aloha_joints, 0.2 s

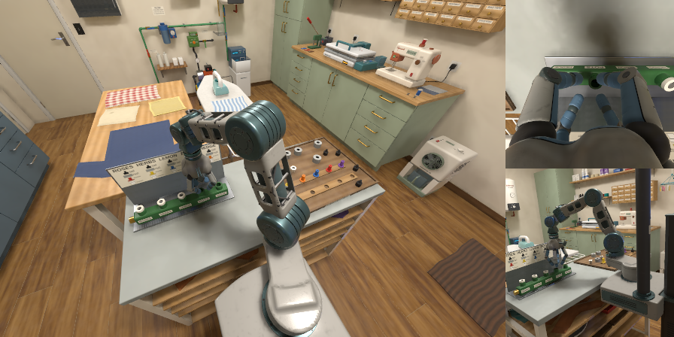R joints 16 -46 14 106 0 60 -16, 539 133 113, 0 0 -100, 70 72 0, 40, tips 0 -30 157, 30 0 158, 0 30 158, -30 0 157. Torso joints 589. Base. Head -23 46. Camera 14 132 703, 64 -27 -72, -39 -92 0
[0.283, -0.795, 0.247, 1.847, -0.001, 1.044, -0.287, 0.25, 0.000, -0.030, 0.157, 0.030, 0.000, 0.158, 0.000, 0.030, 0.158, -0.030, 0.000, 0.157, 0.589, 0.000, 0.000, 0.000, -0.400, 0.799]

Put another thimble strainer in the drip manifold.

[0.374, -0.783, 0.206, 1.910, 0.003, 1.024, -0.392, 0.25, 0.000, -0.029, 0.157, 0.030, 0.000, 0.157, 0.000, 0.030, 0.157, -0.029, 0.000, 0.157, 0.589, 0.000, 0.000, 0.000, -0.400, 0.799]
